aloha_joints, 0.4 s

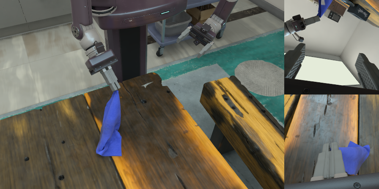R joints 32 -3 66 102 121 39 17, 436 -282 241, 72 18 -67, 25 -97 0, 3. L joints 22 39 49 107 -86 -87 1, 362 69 257, 42 -91 -7, 87 42 -27, 94. Torso joints 784. Camera 1054 -474 865, -63 30 -72, 43 90 0
[0.382, 0.672, 0.853, 1.873, -1.507, -1.515, 0.013, 1.00, 0.556, -0.048, 1.152, 1.782, 2.118, 0.676, 0.293, 0.03, 0.784]

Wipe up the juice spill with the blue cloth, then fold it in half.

[0.381, 0.672, 0.852, 1.872, -1.506, -1.515, 0.014, 1.00, 0.337, -0.245, 1.163, 1.942, 2.259, 0.637, 0.296, 0.00, 0.784]
